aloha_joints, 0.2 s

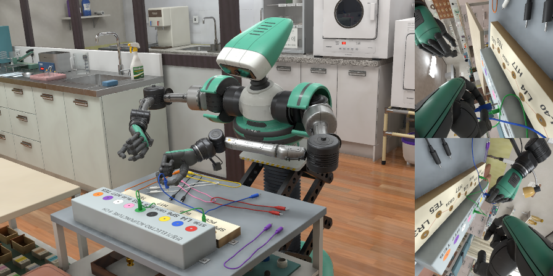R joints 104 78 -87 121 78 -20 -63, 621 -196 166, 90 -1 -43, 1 100 -1, 11, tips 18 28 106, 18 66 108, 7 43 74, -10 40 66, -21 39 60. L joints 93 39 -81 115 22 -51 -4, 633 2 122, 85 16 -51, -21 98 -4, 0, tips 17 -35 106, 19 -56 107, 6 -45 62, -10 -43 56, -22 -42 51. Torso joints 112. Base. Camera 1573 1043 676, -71 -64 -28, -66 75 -5
[1.618, 0.679, -1.410, 2.001, 0.385, -0.894, -0.074, 0.00, 0.017, -0.035, 0.106, 0.019, -0.056, 0.107, 0.006, -0.045, 0.062, -0.010, -0.043, 0.056, -0.022, -0.042, 0.051, 1.813, 1.354, -1.511, 2.105, 1.366, -0.356, -1.105, 0.12, 0.018, 0.028, 0.106, 0.018, 0.066, 0.108, 0.007, 0.043, 0.074, -0.010, 0.040, 0.066, -0.021, 0.039, 0.060, 0.112, 0.000, 0.000, 0.000]

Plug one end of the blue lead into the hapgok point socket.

[1.518, 0.668, -1.431, 1.933, 0.152, -0.772, -0.045, 0.00, 0.019, -0.048, 0.099, 0.022, -0.043, 0.100, 0.006, -0.045, 0.063, -0.010, -0.043, 0.055, -0.021, -0.041, 0.052, 1.814, 1.355, -1.510, 2.106, 1.366, -0.356, -1.105, 0.12, 0.018, 0.028, 0.106, 0.018, 0.066, 0.108, 0.007, 0.043, 0.074, -0.010, 0.040, 0.066, -0.021, 0.039, 0.059, 0.112, 0.000, 0.000, 0.000]
